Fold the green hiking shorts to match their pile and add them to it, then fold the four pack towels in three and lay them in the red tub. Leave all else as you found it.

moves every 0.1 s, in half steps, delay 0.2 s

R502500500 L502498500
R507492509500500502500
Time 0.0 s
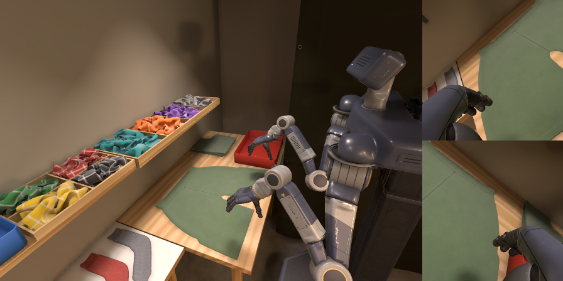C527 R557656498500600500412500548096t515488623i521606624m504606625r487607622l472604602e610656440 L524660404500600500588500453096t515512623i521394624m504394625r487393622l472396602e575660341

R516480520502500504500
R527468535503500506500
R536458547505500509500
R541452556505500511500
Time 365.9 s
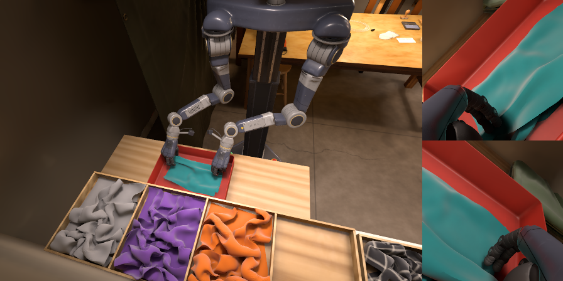C552 R430745410498600495465495407028t515525624i524568625m506568625r490541566l479539559e501690481 L489744393498600495548505588016t515467624i523435625m506435625r490459560l479459554e582686429

R486486513 L524488504t500505501i501499501m500499501r500501505l500501504
R482480514 L526482502t500507501i501496501m500496501
R482472514 L526474502i500497500r500500502
R484464513 L522466501r500500501
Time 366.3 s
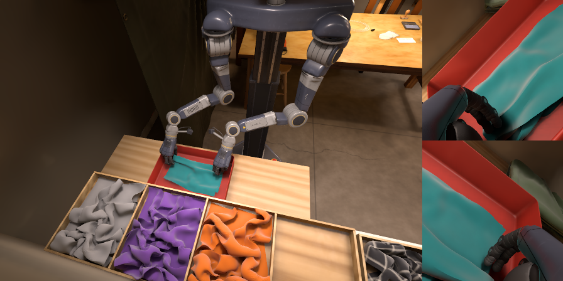C552 R427743412499600495465495407028t515525624i524568625m506568625r490541566l479539559e502690475 L493742393498600495548505588020t515470624i524435626m506435625r490460564l478461558e586687431

R487452509e503498457 L516454500
R493440504e503496455 L512440501
R498426500e499496454 L507426498
R501416496e494494449 L501416494
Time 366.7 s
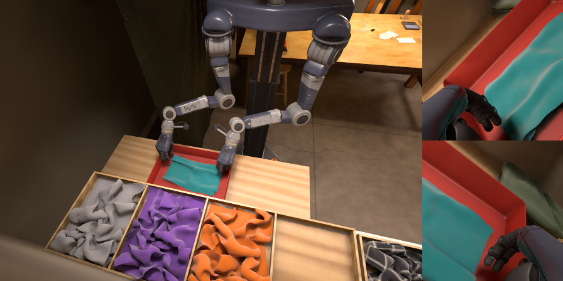C552 R423734414498600495465494407028t515525624i524568625m506568625r490541566l479539559e503689466 L497733393498600495548505588027t515474625i523432625m506432626r490460566l478461559e589688433

R500414494e492490442 L500414494
R500418494e487486439 L500418494
R501430494 L499432496
R501446496 L501446496
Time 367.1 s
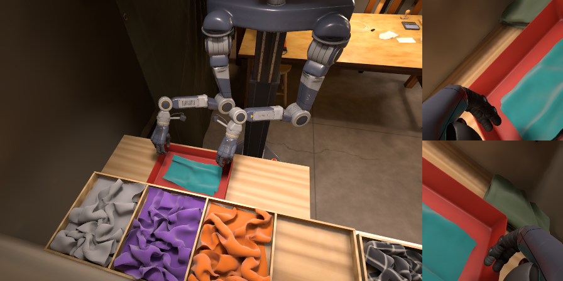C552 R423716413498600495464494407028t515525624i524568625m506568626r490541566l479539559e501687455 L497715392498600495548505588027t515474625i523432625m506432626r490460566l478461559e585687430

R500466498 L502468499
R502486500 L502488500
hold
hold
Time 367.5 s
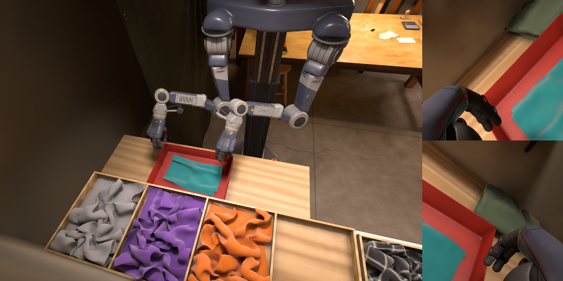C552 R423706412498600495464495407028t515525624i524568625m506568625r490541566l479539559e499686449 L497705391498600495548505588027t515474625i523432625m506432626r490460566l478461559e583686427

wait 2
R504498499
L502500500
hold
L502498500
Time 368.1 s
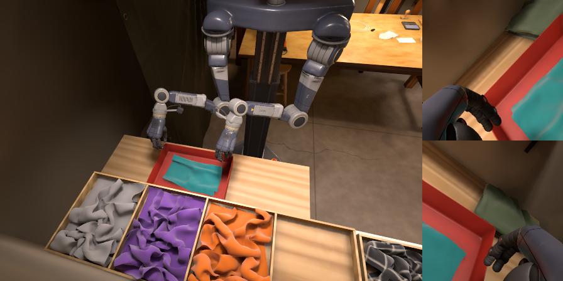C552 R423706411499600495465495407028t515525624i524568625m506568625r490541566l479539559e499686449 L496705391498600495548505588027t515474625i523432625m506432626r490460566l478461559e583686427

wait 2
R502492500e500492498 L502492500e501492496
R502478500e500478498 L502478500e501478496
R501462502e500464498 L503462503e500464498
R503452503e499458496 L503454503e500458498
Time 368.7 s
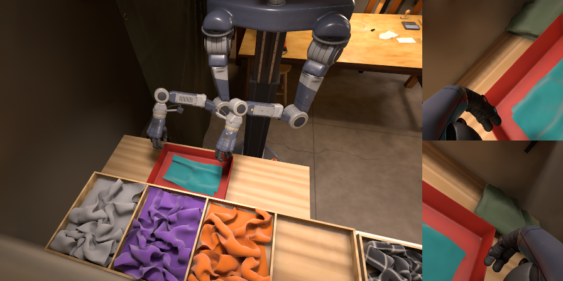C552 R423704411499600495464495407028t515525624i524568625m506568625r490541566l479539559e499684449 L496704391498600495548505588027t515474625i523432625m506432626r490460566l478461559e583683427

R504450501e499458496 L501452502e499458498
R502456500e500460498 L501458502e498460500
R502470500e503464503 L502470500e503464503
R502488500 Le504482501
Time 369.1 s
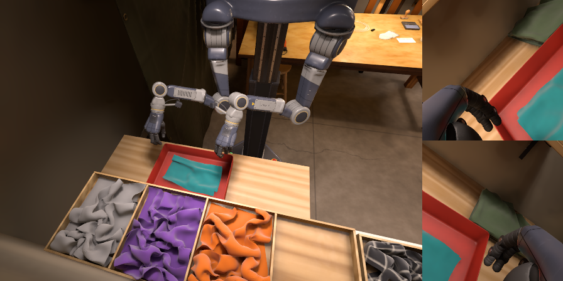C552 R423694411499600495464495407028t515525624i524568625m506568625r490541566l479539559e499674448 L496694391498600495548505588027t515474625i523432625m506432626r490460566l478461559e582674426

hold
hold
hold
hold
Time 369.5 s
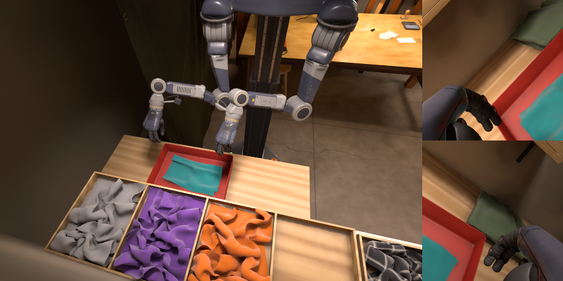C552 R423692411499600495465495407028t515525624i524568625m506568625r490541566l479539559e499672449 L496692391498600495548505588027t515474625i523432625m506432626r490460566l478461559e583672427

R509482498498498501500 L508484500498500501500
R515464491495496503500 L515468498495502503500
R519446482493494502500 L523452491495504505500
R525436475491494504500 L526442486492502506500
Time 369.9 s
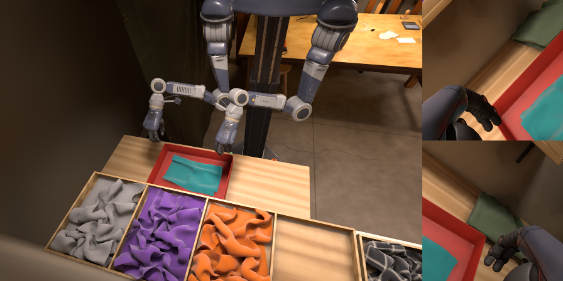C552 R424690411498600494466493406028t515525624i524568625m506568625r490541566l479539559e499672448 L497689390497600494548506587027t515474625i523432625m506432626r490460566l478461559e583672427

R530428470489492503500 L530436481490502506500
R533424467487492503500 L531432477490504506500
R534426465487492503500e501482463 L531430475490504506500
R536428462487490503500e503480462 L532432473488504505500
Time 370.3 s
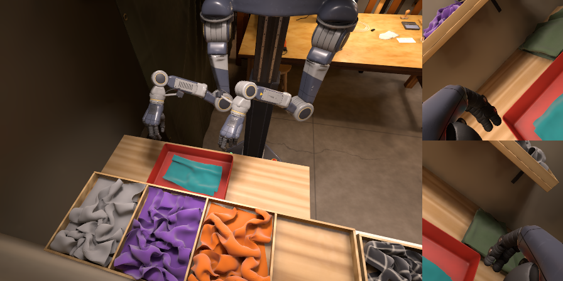C552 R429675404496599486471485405028t515525624i524568625m506568625r490541566l479539559e498670443 L503676386492599488550514586027t515474625i523432625m506432626r490460566l478461559e585672426

R540430456489490503500e503480464 L533434469488504505500
R542434455491490504500e503480464 L535436468490504506500
R545438454496488501500e501474457 L534438463495506505500
R546440450500486500500e498468452 L533438459498508501500
